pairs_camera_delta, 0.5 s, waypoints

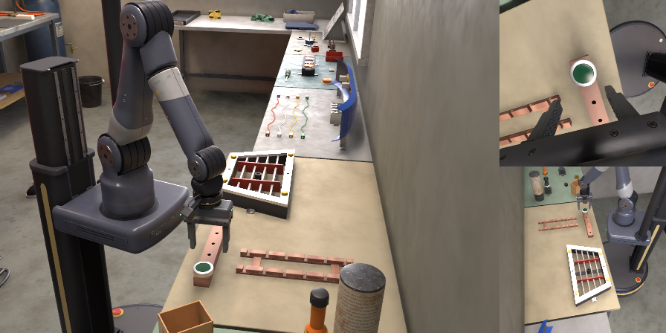R -100 193 1236, -1 90 44, -98 -9 15, 71. Camera 1579, 2 -90 -43

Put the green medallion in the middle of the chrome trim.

position x=-14 y=+22 z=-17 rotation rx=-0.7 ry=-0.8 rz=+0.3
